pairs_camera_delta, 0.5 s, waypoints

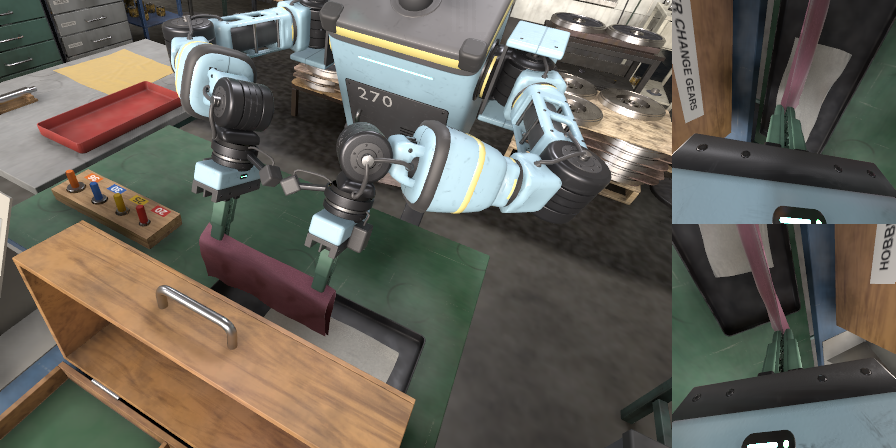R -192 11 638, -27 88 38, -39 26 -88, 2. L -22 88 588, -28 88 38, 38 -26 89, 2. Base. Camera 634, 11 -73 -68

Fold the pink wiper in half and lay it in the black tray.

R: position x=-9 y=+71 z=-60 rotation rx=-6.0 ry=-2.8 rz=+1.3 grip=+1 | L: position x=-8 y=+69 z=-57 rotation rx=-5.7 ry=-3.0 rz=+1.4 grip=+1 | base forward=+0 left=+0 turn_left=+0.0
